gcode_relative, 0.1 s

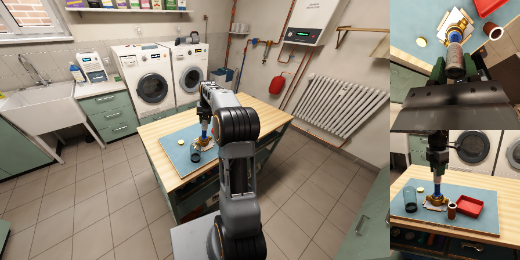R 563 -98 216, 0 0 -100, -42 -91 0, 37. Camera 20 140 656, 72 -24 -65, -31 -95 0

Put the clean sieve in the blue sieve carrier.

G91 G1 X0.0 Y0.0 Z-13.9 A0.0 B0.0 C0.0 S32.0
